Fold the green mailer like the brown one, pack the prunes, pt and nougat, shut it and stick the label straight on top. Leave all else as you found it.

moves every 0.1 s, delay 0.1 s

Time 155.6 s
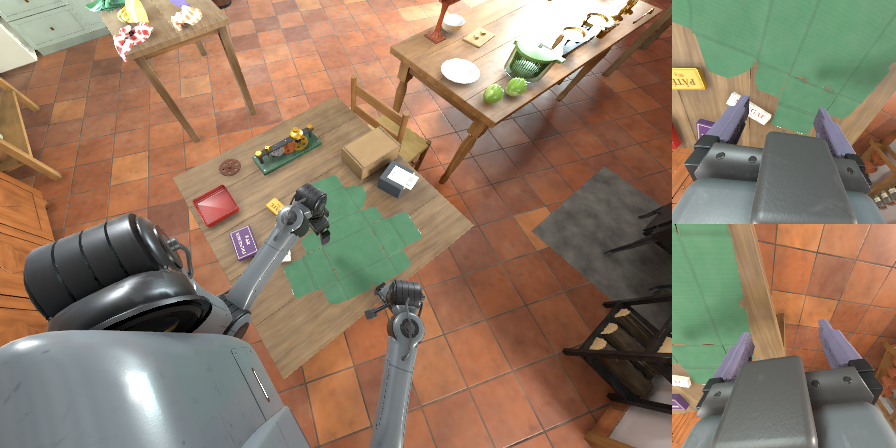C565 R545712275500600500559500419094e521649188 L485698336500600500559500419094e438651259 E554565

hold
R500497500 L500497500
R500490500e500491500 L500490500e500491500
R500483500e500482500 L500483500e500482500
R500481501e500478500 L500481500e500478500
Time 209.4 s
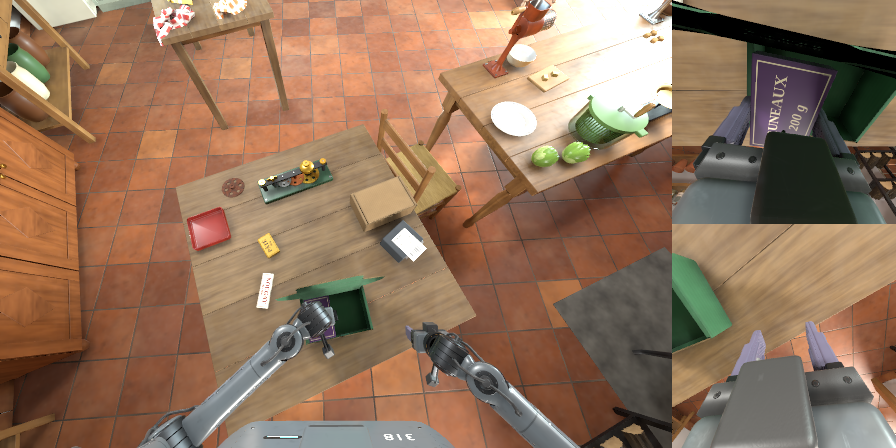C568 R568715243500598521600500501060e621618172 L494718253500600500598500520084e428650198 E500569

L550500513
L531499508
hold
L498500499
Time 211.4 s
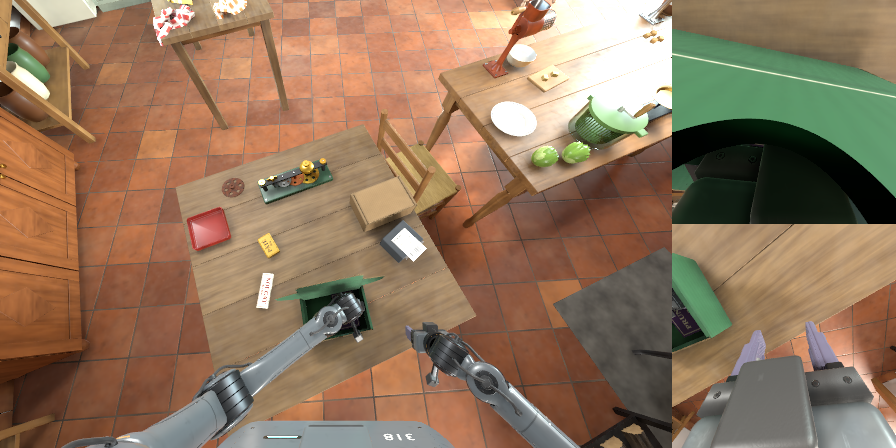C568 R568715243500598521600500501060e621618172 L511745259500600499598500520094e444651212 E500569

hold
L500486500
L500471500
L500457500
L497449499
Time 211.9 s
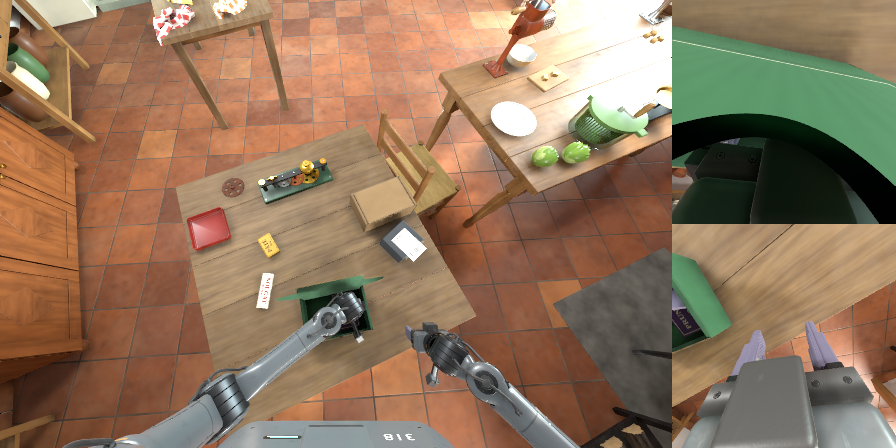C568 R568715243500598521600500501060e621618172 L511733259500600500598500520094e441651209 E500569

L484453496
L467465491500500500497
L452481487
L443494484
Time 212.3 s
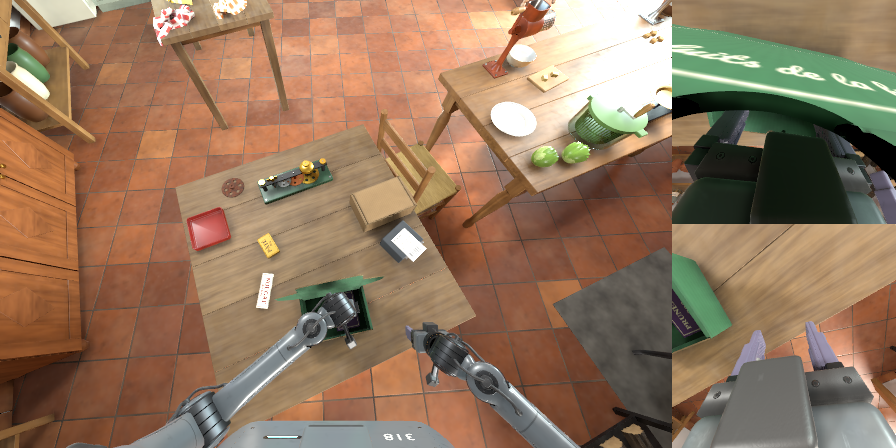C568 R568715243499598521600500501060e621618172 L498717256501600500598499520094e430650198 E500569

L439500483
L439500483500500501497
L439500484
L439500484500500500497
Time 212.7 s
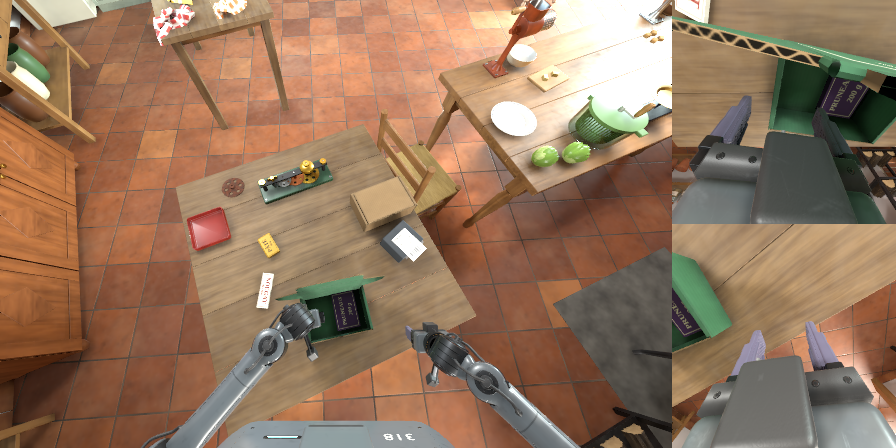C568 R568715243499598521600500501060e621618172 L475717249500600500598500520088e420645183 E500569

L440500484
L441500487500500500497e517483460
L441501500501498501500e533493477
L444503515500496501497e546507499
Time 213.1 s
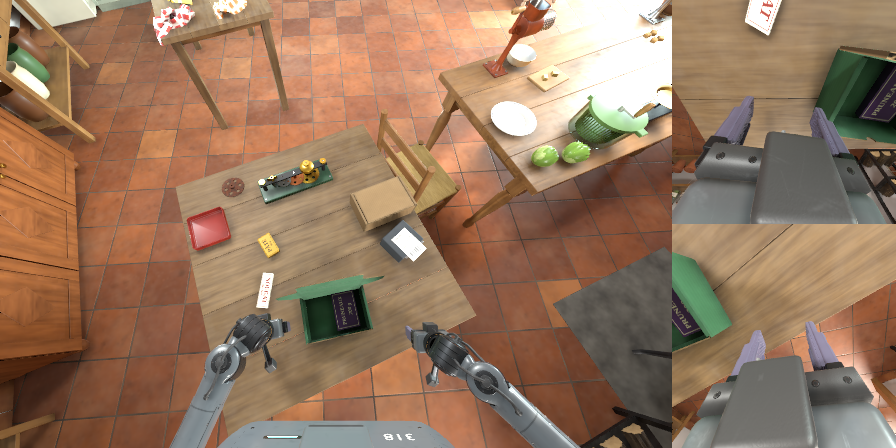C568 R568715243499598521600500501060e621618172 L445717244501600500598499521082e428636161 E500569

L463507534500494501500e539520527
L482508554500492501497e520526548
L492508564500491501500e504526558
L497508565500491500497e496521560
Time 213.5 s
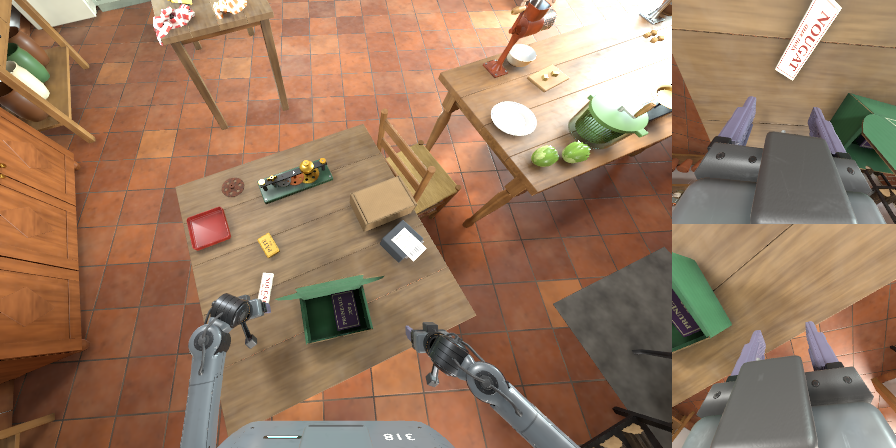C568 R568715243500598521600500501060e621618172 L434721264500600500595500532076e440646178 E500569

L498509563500492500500
L499509563500492500500
L500508563500492500500
L499508563501492501500
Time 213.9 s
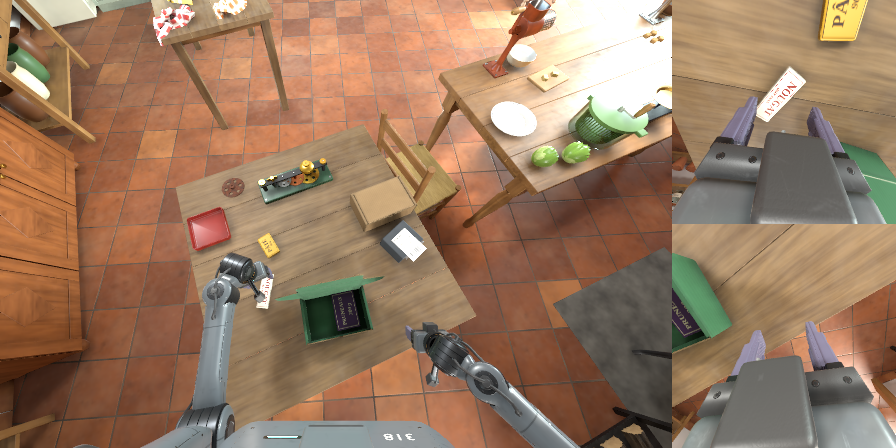C568 R568715243500598521600500501060e621618172 L434724288501600499591500542073e438650198 E500569

L499508562501491501500
L499510559500492500497
L499517551500493500500
L499523538501495500500
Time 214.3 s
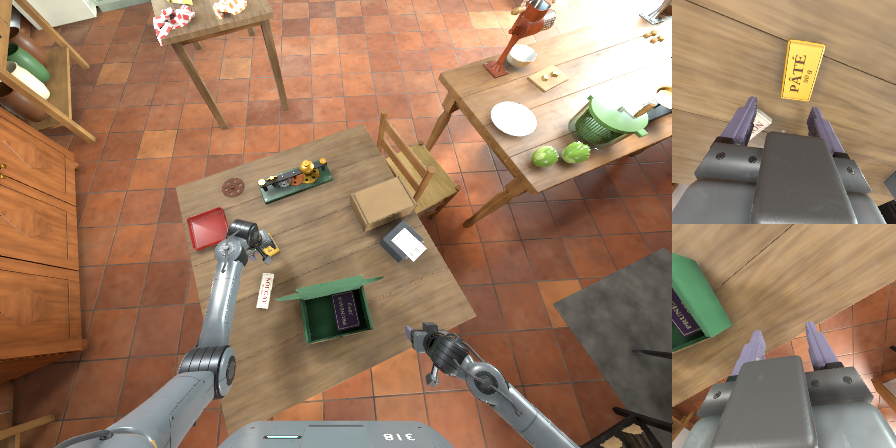C568 R568715243500598521600500501060e621618172 L433729315500600499585500553073e434649226 E500569

L500517519
hold
L500502499
hold
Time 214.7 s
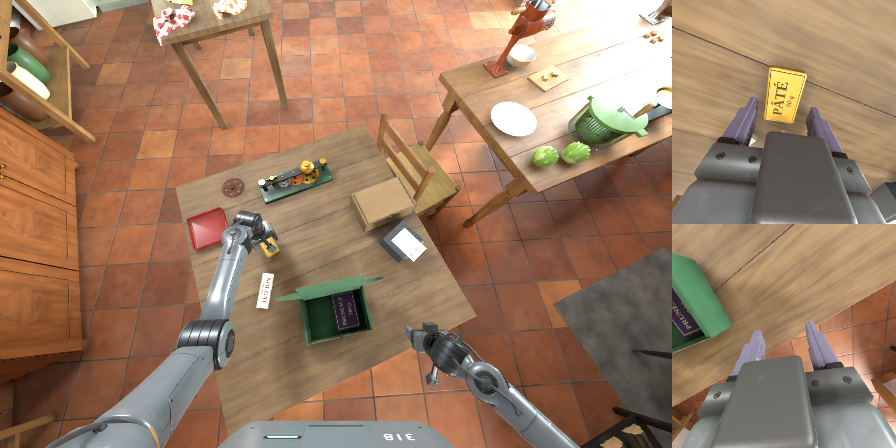C568 R568715243500598521600500501060e621618172 L433734322500600500583500555070e434644239 E500569

hold
L500500499
hold
hold
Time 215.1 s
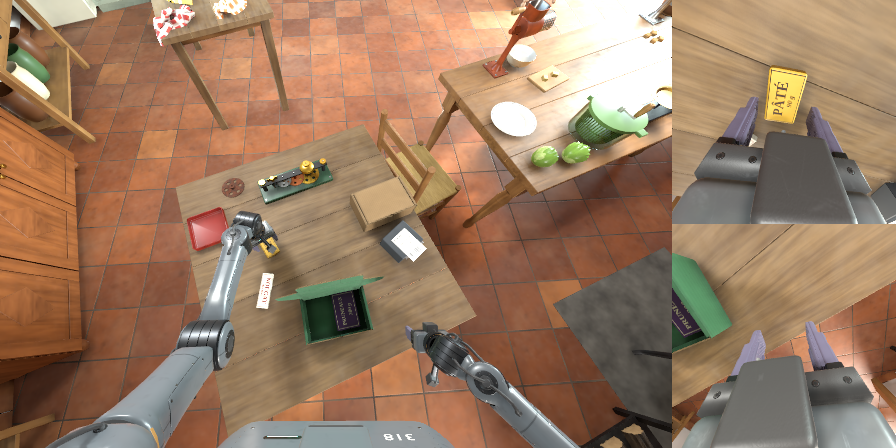C568 R568715243500598521600500501060e621618172 L433735322500600500583500555070e434645239 E500569

hold
L500512500500499500500
L500524499500499500497
L500525499
L500521500
